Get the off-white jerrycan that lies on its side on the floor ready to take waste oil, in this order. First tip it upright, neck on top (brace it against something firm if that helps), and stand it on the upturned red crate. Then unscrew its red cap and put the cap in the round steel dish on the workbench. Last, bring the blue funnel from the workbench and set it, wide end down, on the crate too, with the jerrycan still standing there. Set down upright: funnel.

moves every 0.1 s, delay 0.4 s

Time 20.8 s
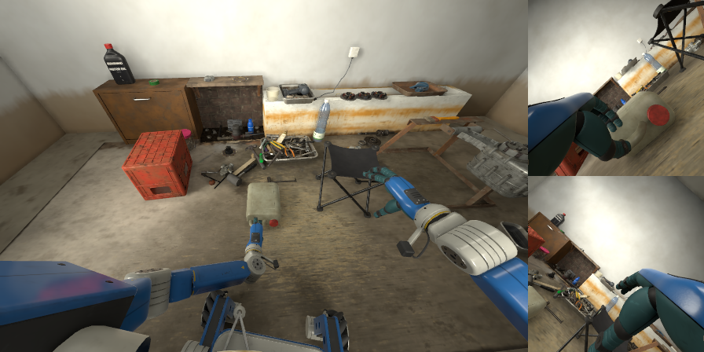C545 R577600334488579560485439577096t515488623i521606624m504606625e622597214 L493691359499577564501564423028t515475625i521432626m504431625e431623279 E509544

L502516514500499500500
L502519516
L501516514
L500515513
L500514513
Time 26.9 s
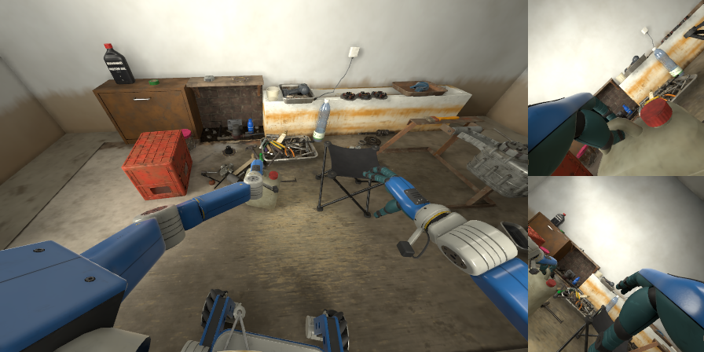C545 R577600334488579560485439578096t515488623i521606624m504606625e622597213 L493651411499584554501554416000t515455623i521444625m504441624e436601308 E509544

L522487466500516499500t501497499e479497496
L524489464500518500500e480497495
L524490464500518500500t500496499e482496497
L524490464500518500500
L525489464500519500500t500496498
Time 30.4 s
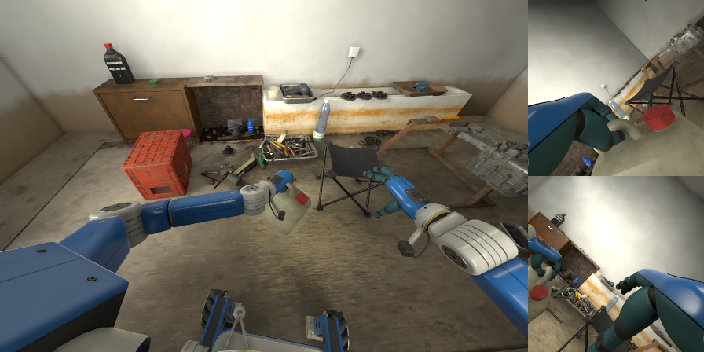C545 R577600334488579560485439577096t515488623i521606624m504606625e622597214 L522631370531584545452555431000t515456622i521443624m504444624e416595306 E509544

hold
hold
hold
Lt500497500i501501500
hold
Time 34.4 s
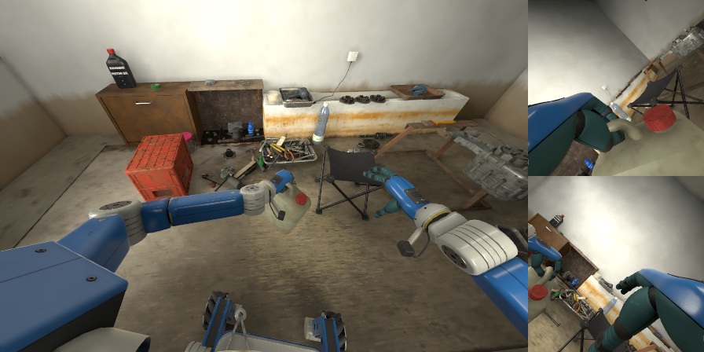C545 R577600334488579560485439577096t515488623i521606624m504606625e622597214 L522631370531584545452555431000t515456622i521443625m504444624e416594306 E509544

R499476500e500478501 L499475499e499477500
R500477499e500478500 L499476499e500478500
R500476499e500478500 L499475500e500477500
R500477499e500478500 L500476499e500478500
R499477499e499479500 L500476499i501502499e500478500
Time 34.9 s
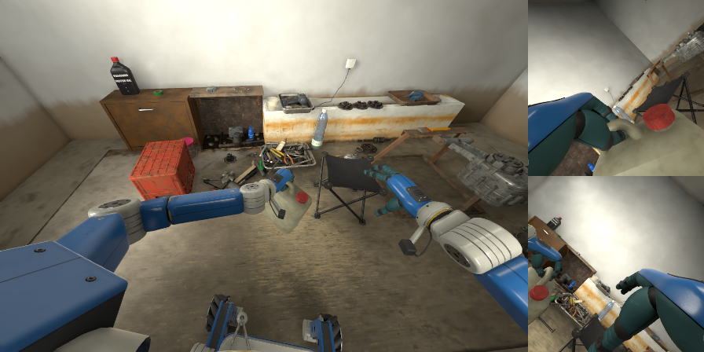C545 R577598334488579560485439577096t515488623i521606624m504606625e623596214 L522630370531584545452555431000t515456623i521442625m504444624e416593307 E509544

R499477499e500479501 L500477499t501496498e500478500
R499476500e500478501 L499476500e500478500
R499476500e500478501 L499476500t501497498e500477500
R500476499e500477500 L499475499e500477500
R500476499e500478500 L500475499e500477500
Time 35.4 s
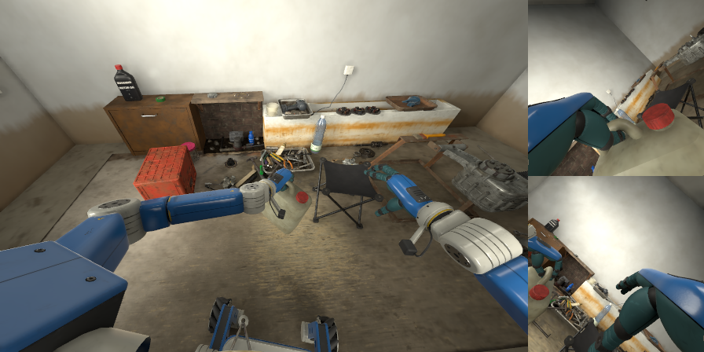C545 R577598334488579560485439577096t515488623i521606624m504606625e623596214 L522630370531584545452555431000t514456623i521442625m504444624e416593307 E509544

R500476499e500478500 L500476499e500478500
R499476500e500478501 L499476500t500497500e500477500
R499476499e500477501 L499475499e500477500
R499475499e500477501 L499474499i499500500e500476500
R499476499e500478500 L500476499e500477500
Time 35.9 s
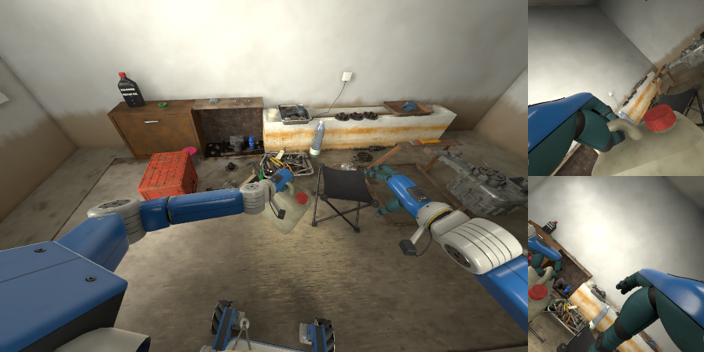C545 R577598334488579560485439577096t515488623i521606624m504606625e623596214 L522630370531584545452555431000t515456622i522443624m504444624e416593307 E509544

R499477500e499478500 L499477500e500478500
R499481499e498480499 L499480500e501479499
R500485499e498484499 L499484499e501484499
R500491499e499491499 L500490499e501490499
hold
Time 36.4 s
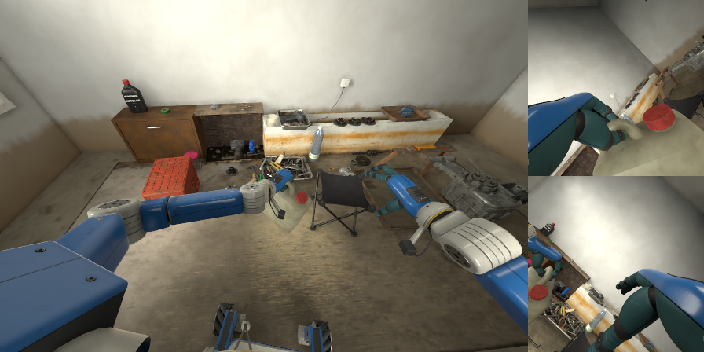C545 R577598334488579560485439577096t515488623i521606624m504606625e623596214 L522630370531584545452555431000t515456623i521442625m504444624e416594307 E509544

hold
Lt501498499i501502500
R499497499
Li500502499
hold
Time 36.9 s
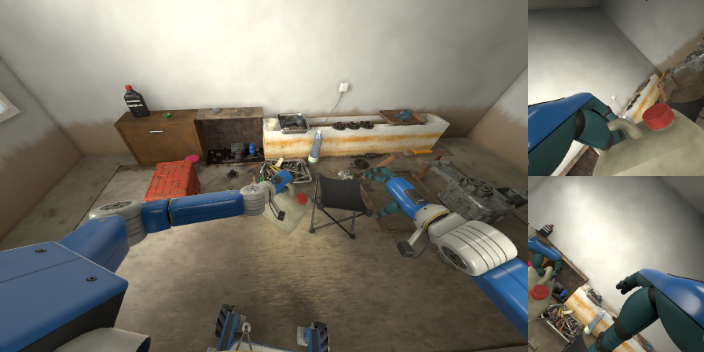C545 R577600334488579560485439577096t515488623i521606624m504606625e622597213 L522632370531584545452555431000t515456623i521442625m504444624e416595306 E509544

Lt500497499
hold
hold
B501501500
B503504502
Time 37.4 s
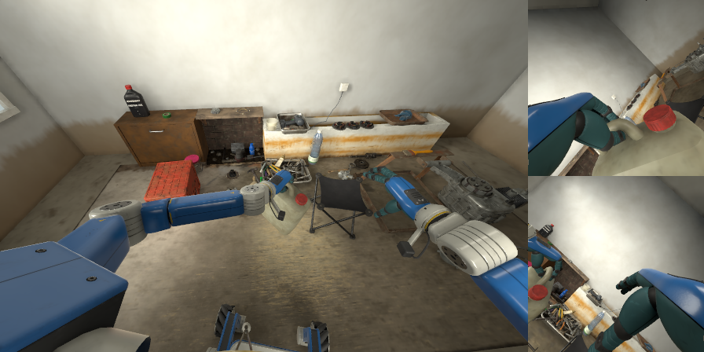C545 R577600334488579560485439577096t515488623i521606624m504606625e622597213 L522632370531584545452555431000t515457623i521443624m504444624e416594306 E509544

B508509503
B513515505
B518521507
B521526509
B526531511
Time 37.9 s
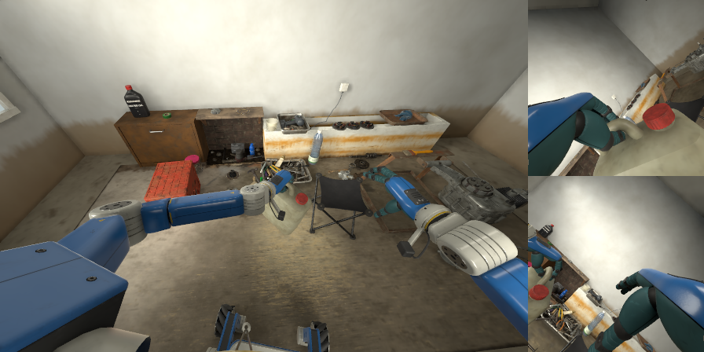C545 R577600334488579560485438577096t515488623i521606624m504606625e622597214 L522632370531584545452555431000t515457623i521443624m504444624e416594307 E509544

B530535513
Li500500501 B534539514
B536543515
B539547516
Lt500497499 B542550518
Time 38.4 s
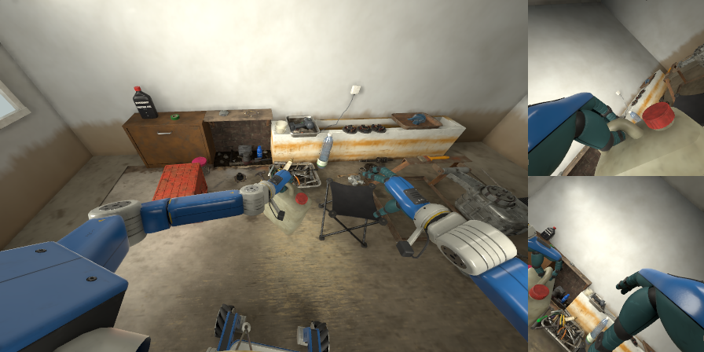C545 R577600334488579560485438577096t515488623i521606624m504606625e621597214 L522631371531584545452555431000t515457623i521443624m504444624e415594307 E509544

B545553519
Li500501499 B546554519
B547557520
Li501502499 B548558520
B548558521
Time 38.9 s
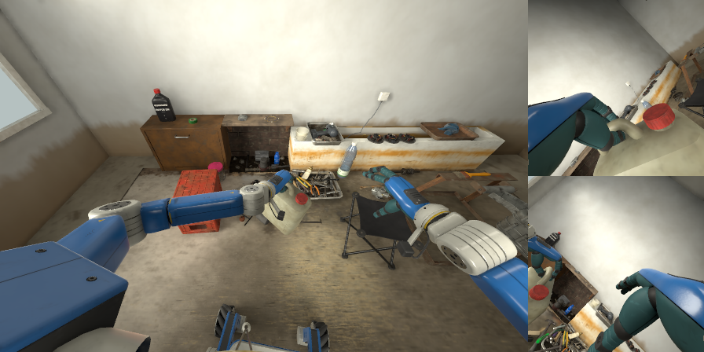C544 R577600334488579560485438577096t515488623i521606624m504606625e621597214 L522631371531584545452555431000t515457623i521442625m504444624e415594307 E509544

Li500501499 B549558521
B548558520
B547556519
B546554519
Lt500497499 B544552519
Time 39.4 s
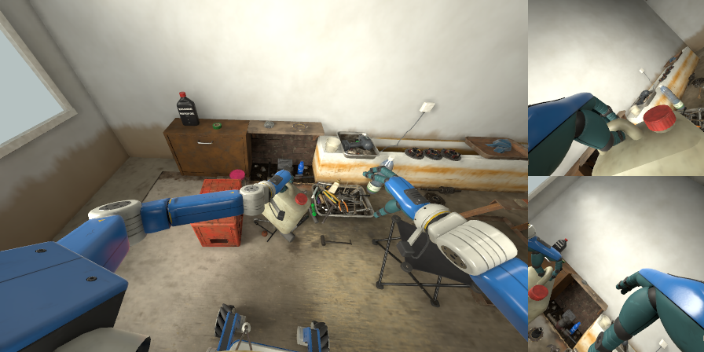C545 R577600334488579560485439578096t515488623i521606624m504606625e622597213 L522632370531584545452555431000t515457623i522443625m504444624e416594306 E509544

Li500501500 B542550518
B538546516
B536543515
Lt501497499 B532538514
Li499501501 B529534512
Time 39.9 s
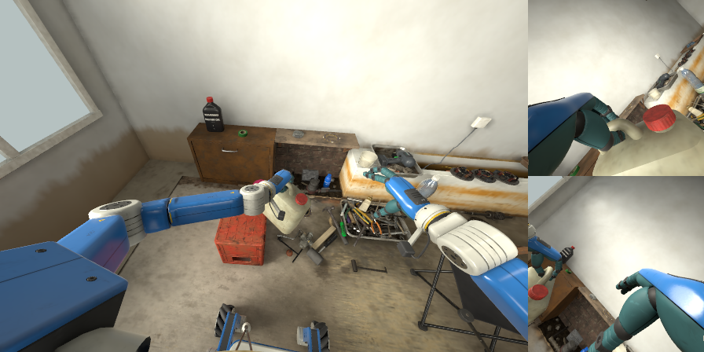C545 R577600334488579560485439578096t515488623i521606624m504606625e622597213 L522632370531584545452555431000t514456623i521443624m504444624e416594306 E509544

B525529510
Li499501500 B520523509
B516518507
L501497498 B511513505
Li500501499 B507508503
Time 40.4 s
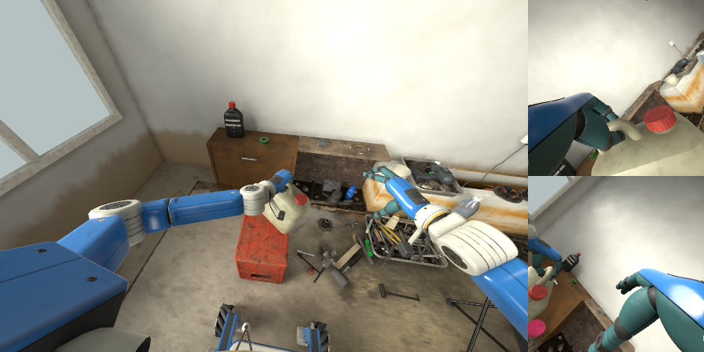C545 R577600334488579560485439578096t515488623i521606624m504606625e623597213 L522632370531584545452555431000t514456623i521443625m504444624e417594306 E509544

hold
Li501501499
hold
hold
Li500501500
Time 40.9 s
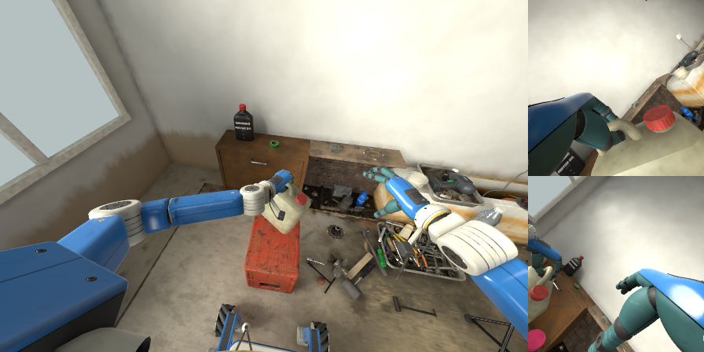C545 R577600333488579560485439578096t515488623i521606624m504606625e623597213 L523632370531584545452555431000t515456623i520442625m504444624e417594306 E509544

hold
hold
hold
hold
hold
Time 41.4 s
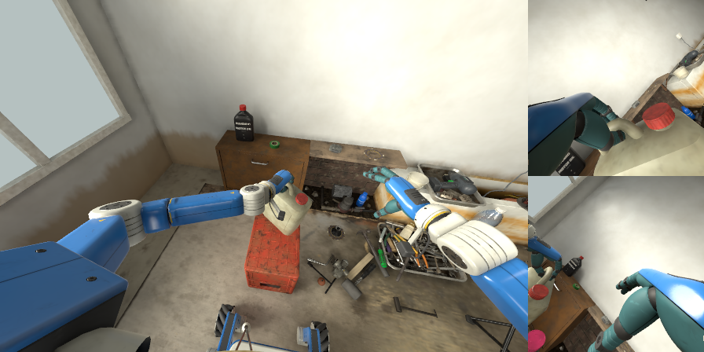C545 R577600334488579560485439577096t515488623i521606624m504606625e622597213 L522632370531584545452555431000t515456623i522443624m504444624e416594306 E509544

hold
hold
hold
hold
Lt500497499
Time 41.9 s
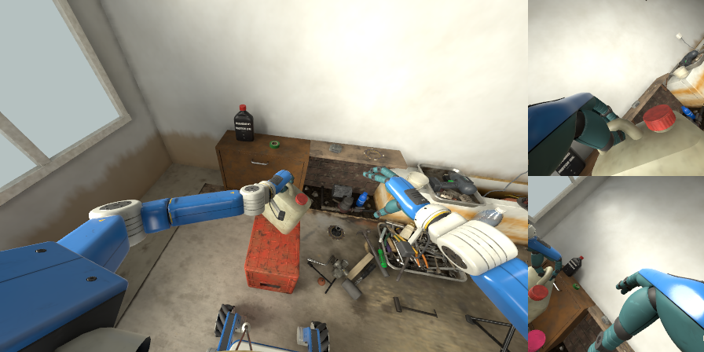C545 R577600334488579560485439577096t515488623i521606624m504606625e622597213 L522632370531584545452555431000t515456623i521443624m504444624e416594306 E509544

Li499501500
hold
hold
hold
hold
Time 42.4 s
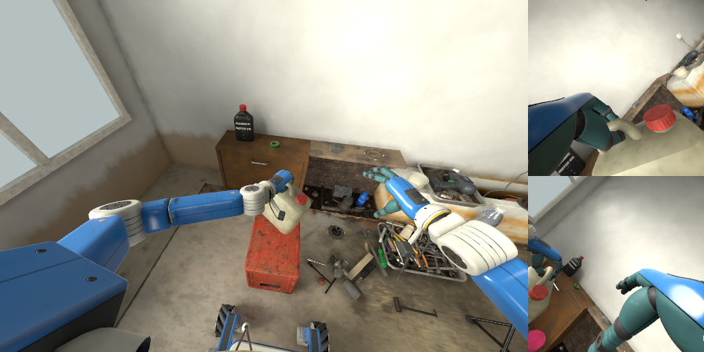C545 R577600334488579560485439577096t515488623i521606624m504606625e622597213 L522632370531584545452555431000t515456623i521443624m504444624e416594306 E509544

hold
hold
Li501502500
hold
hold
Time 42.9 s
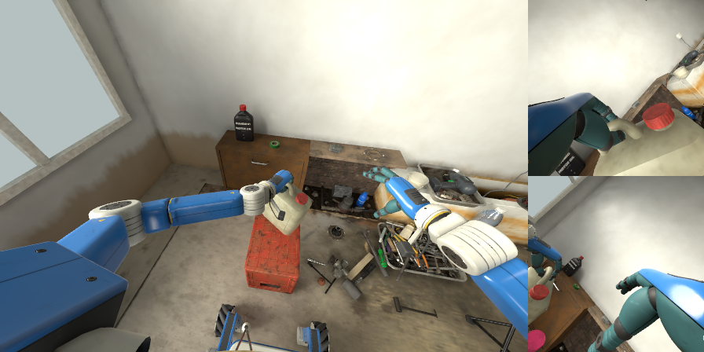C545 R577600334488579560485439577096t515488623i521606624m504606625e622597213 L522632370531584545452555431000t515456623i521442625m504444624e416594306 E509544

Li500502499
hold
hold
hold
hold
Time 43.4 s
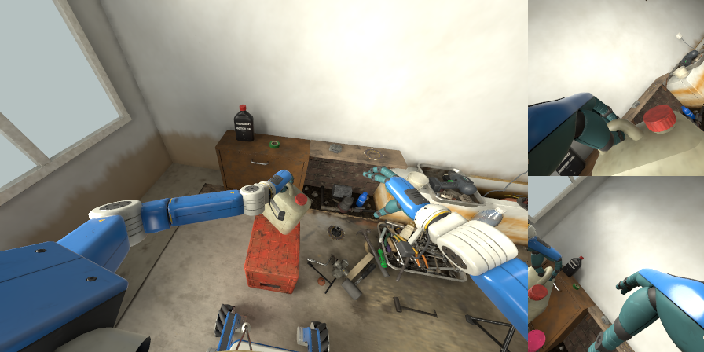C545 R577600334488579560485439577096t515488623i521606624m504606625e622597213 L522632370531584545452555431000t514456623i522443625m504444624e416594306 E509544

Li499501499
hold
hold
hold
Li500501500
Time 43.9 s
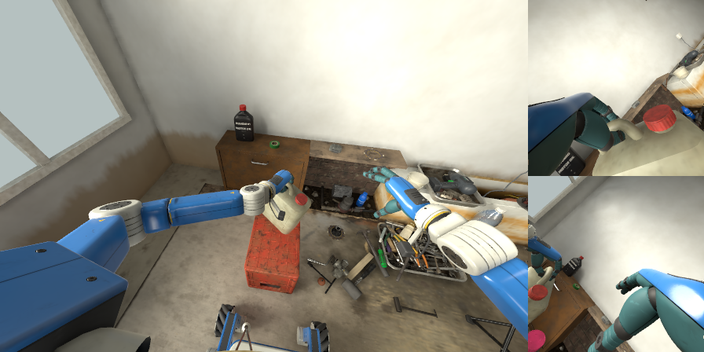C545 R577600334488579560485439577096t515488623i521606624m504606625e622597213 L522632370531584545452555431000t515456623i522443625m504444624e416594306 E509544

hold
hold
Li500501500
hold
hold
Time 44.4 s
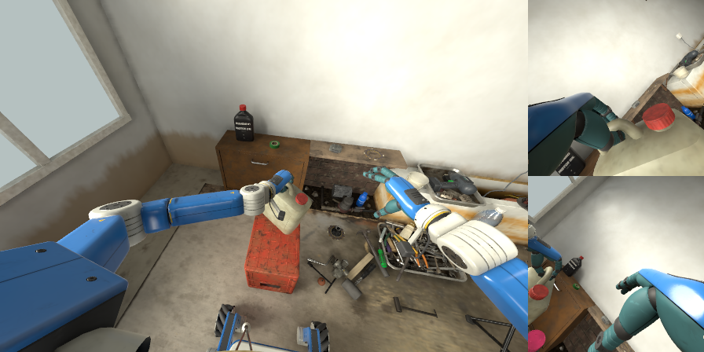C545 R577600334488579560485439577096t515488623i521606624m504606625e622597213 L522632370531584545452555431000t514456623i521443624m504444624e416594306 E509544

hold
Lt501497500
Li501501500
Lt501497499
hold
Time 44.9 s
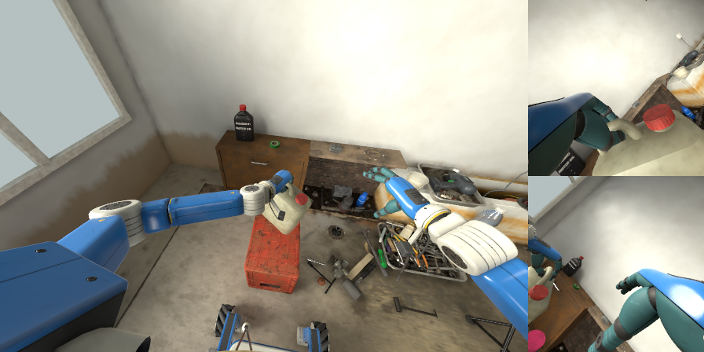C545 R577600334488579560485439577096t515488623i521606624m504606625e622597213 L522632370531584545452555431000t514456623i521443625m504444624e416594306 E509544

hold
hold
Li499502499
hold
hold
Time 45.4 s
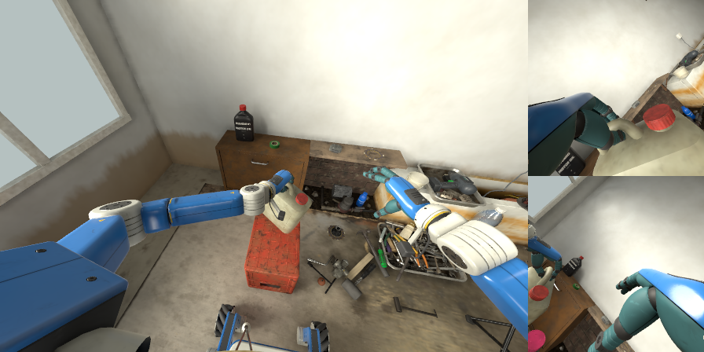C545 R577600334488579560485439577096t515488623i521606624m504606625e622597213 L522632370531584545452555431000t515457623i522442625m504444624e416594306 E509544

hold
hold
Lt500497499
hold
Li500501500
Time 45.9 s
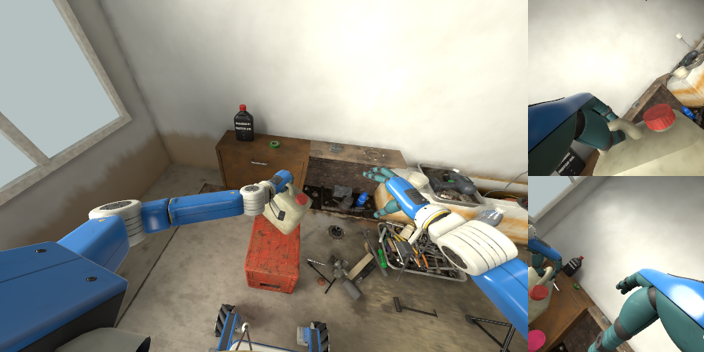C545 R577600334488579560485439577096t515488623i521606624m504606625e622597213 L522632370531584545452555431000t515456623i521443624m504444624e416594306 E509544

hold
hold
hold
hold
hold
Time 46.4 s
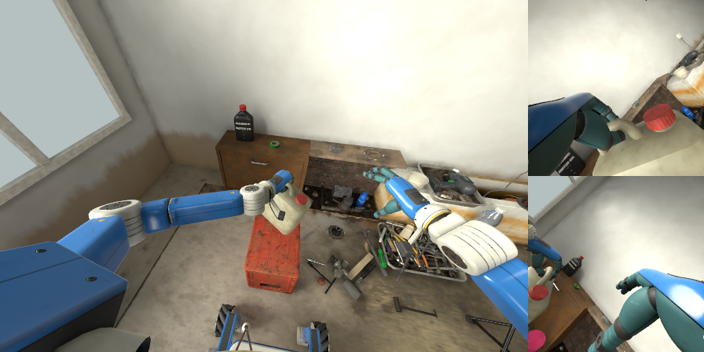C545 R577600334488579560485439577096t515488623i521606624m504606625e622597213 L522632370531584545452555431000t515456623i521443624m504444624e416594306 E509544

Lt500498499
Li500501499
R496501501499502500500t500508501i500493501m500492500 L499502498500501500500
R487508506495507501500t500512501i500488501m500488500 L498512496500503500500t500497499
R477514512490513503500t500513501i500486501m500488500 L497521494500505500500
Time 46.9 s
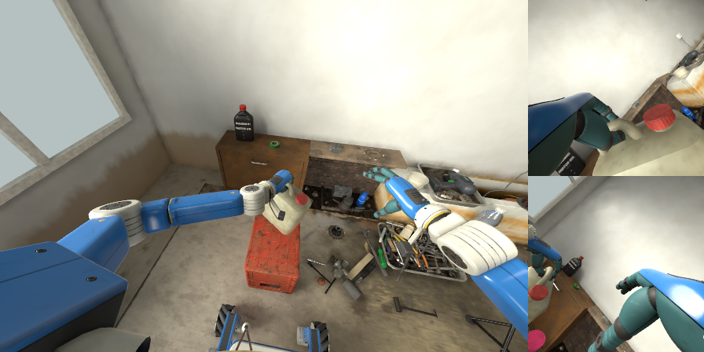C545 R577600334488579560485439577096t515488623i521606624m504606625e622597213 L522632370531584545452555431000t515456623i521443625m504444624e416594306 E509544

R472517516488516503500t500512500i500489500m500488500 L497523494500505500500
R471517516488516503500t500511500i500490500m500488500 L498519496
R472518515489516503500t500506500i500497500m500498500 L499515498
R473518515488516503500t500502500m500499500 L499511500
R473518515488516503500t500506500i500496500m500497500 L495508503
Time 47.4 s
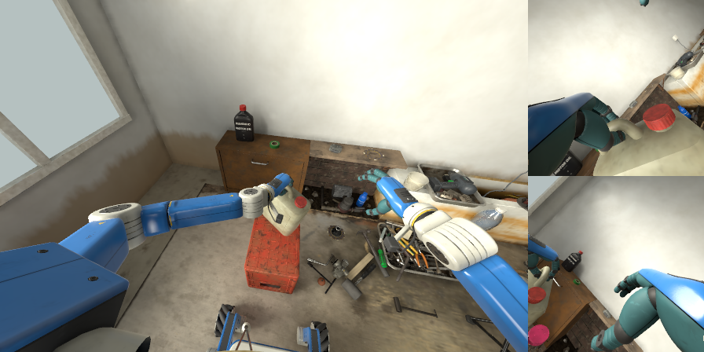C545 R573604336492583556493444582080t515499624i521594626m504595625e617605220 L522636369532584544450554433000t515457623i521443624m504444624e415596305 E509544

R473518515488516503500t500501500i500500499m500499500 L492505507t500497499i500501501
R471518516488516503500t500506500i500497500m500498500 L489504510
R469518517488516503500t500499500m500498500 L489503511
R466519519488516503500 L488503511e496495502
R464519521489516503500 L489503511
